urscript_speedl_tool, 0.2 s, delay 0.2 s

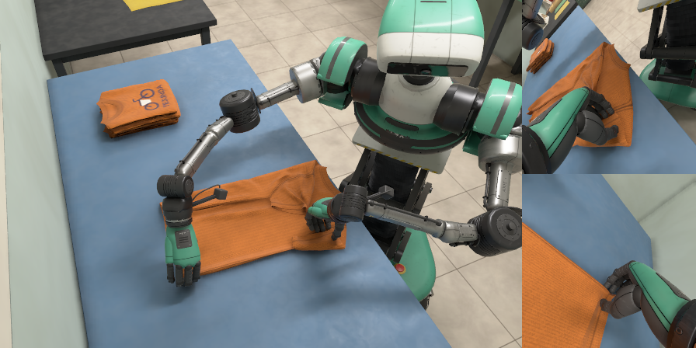R -177 936 553, -15 99 -2, 30 3 -95, 20, tips 15 29 124, 21 65 125, 4 64 125, -13 66 121, -28 67 109. L 173 934 670, 5 99 -12, 40 -13 -91, 22, tips 15 -28 124, 21 -66 125, 4 -65 125, -12 -67 121, -28 -68 110. Base. Camera 1753, 0 73 68, 100 0 0

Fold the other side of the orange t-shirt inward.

speedl(in_tool([-0.001, -0.012, 0.000, 0.00, 0.00, 0.00]), a=5) # right
rq_move(235) # right
set_thumb([0.000, 0.011, 0.000]) # right
set_index([0.000, -0.014, 0.001]) # right
set_middle([0.000, -0.015, 0.000]) # right
set_ring([0.000, -0.012, 0.000]) # right
set_little([0.000, -0.020, 0.000]) # right
speedl(in_tool([0.000, -0.017, 0.002, -0.15, 0.01, 0.00]), a=5) # left
rq_move(228) # left
set_thumb([0.000, -0.011, 0.000]) # left
set_index([0.000, 0.014, 0.000]) # left
set_middle([0.000, 0.015, 0.000]) # left
set_ring([0.000, 0.012, 0.000]) # left
set_little([0.000, 0.018, 0.000]) # left
set_base([0.000, 0.000, 0.00])
